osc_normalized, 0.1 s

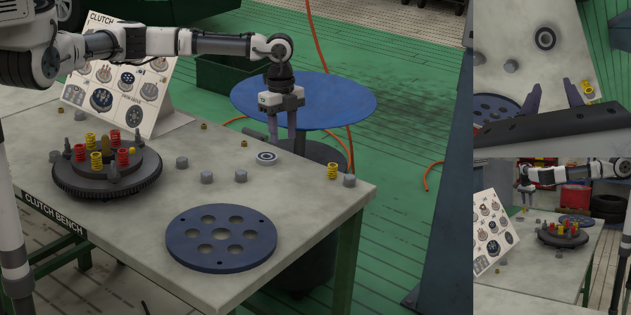R 831 -58 105, -1 -15 -99, 100 -3 -1, 44. Base. Camera -91 -1151 820, 51 71 -48, 82 -57 1

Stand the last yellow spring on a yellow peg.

[0.095, -0.094, -0.011, -0.026, -0.001, 0.108, 0.20, 0.000, 0.000, 0.000]
